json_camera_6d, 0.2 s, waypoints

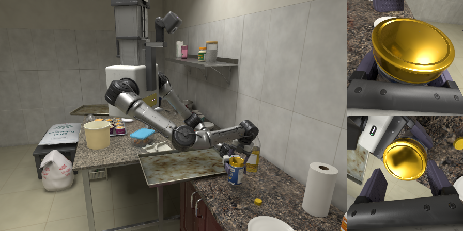R 338 217 1197, -14 86 49, 81 39 -44, 73. L 337 293 1227, 10 42 -90, -100 2 -10, 77. Base. Camera 1569, 1 -96 -29
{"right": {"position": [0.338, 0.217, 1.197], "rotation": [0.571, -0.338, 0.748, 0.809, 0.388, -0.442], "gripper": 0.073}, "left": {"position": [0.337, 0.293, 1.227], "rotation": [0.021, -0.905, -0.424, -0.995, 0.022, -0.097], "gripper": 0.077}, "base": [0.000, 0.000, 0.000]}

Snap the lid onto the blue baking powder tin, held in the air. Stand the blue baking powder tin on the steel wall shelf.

{"right": {"position": [0.341, 0.218, 1.190], "rotation": [0.674, -0.328, 0.662, 0.717, 0.505, -0.480], "gripper": 0.054}, "left": {"position": [0.338, 0.291, 1.227], "rotation": [0.026, -0.906, -0.423, -0.991, 0.032, -0.130], "gripper": 0.067}, "base": [0.000, 0.000, 0.000]}
